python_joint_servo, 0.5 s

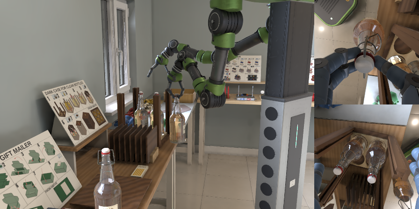R joints -17 55 52 29 -65 146, 788 66 1164, 9 16 -98, -64 -75 -18, 126, tips 0 -75 145, 12 74 146, -12 74 146. L joints -14 7 123 -30 -106 -140, 482 172 1088, -7 -5 -100, 75 66 -8, 16, tips 0 17 145, 12 -16 146, -12 -16 146. Torso joints 751. Base. Camera -839 1306 1414, 78 -59 -21, -60 -80 -1
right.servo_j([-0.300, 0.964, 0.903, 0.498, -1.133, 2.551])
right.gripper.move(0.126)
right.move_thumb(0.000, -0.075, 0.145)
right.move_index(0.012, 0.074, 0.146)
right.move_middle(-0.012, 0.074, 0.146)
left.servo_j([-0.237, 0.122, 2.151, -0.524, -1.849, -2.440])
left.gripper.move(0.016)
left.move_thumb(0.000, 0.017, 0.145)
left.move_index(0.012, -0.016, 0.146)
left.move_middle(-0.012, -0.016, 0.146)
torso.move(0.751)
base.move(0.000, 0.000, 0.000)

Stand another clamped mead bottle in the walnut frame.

right.servo_j([-0.300, 0.958, 0.916, 0.497, -1.138, 2.555])
left.servo_j([-0.208, 0.296, 1.928, -0.428, -1.740, -2.543])
left.gripper.move(0.001)
left.move_thumb(0.000, -0.012, 0.129)
left.move_index(0.012, 0.005, 0.136)
left.move_middle(-0.012, 0.007, 0.136)
